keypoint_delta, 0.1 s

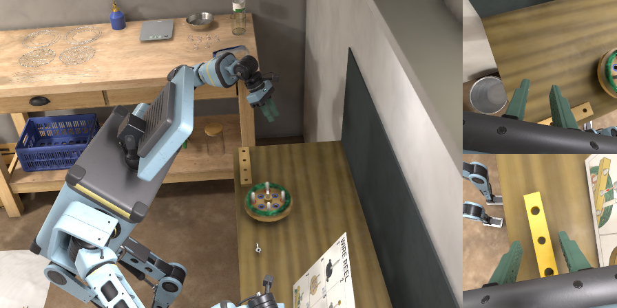R 4 1329 891, -2 87 49, 100 1 4, 54. L 81 1172 1643, 44 86 -25, -49 0 -87, 30. Camera 1375, -4 63 77, 100 6 0

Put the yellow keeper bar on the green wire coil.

R502522509498500499498500501 L500500500
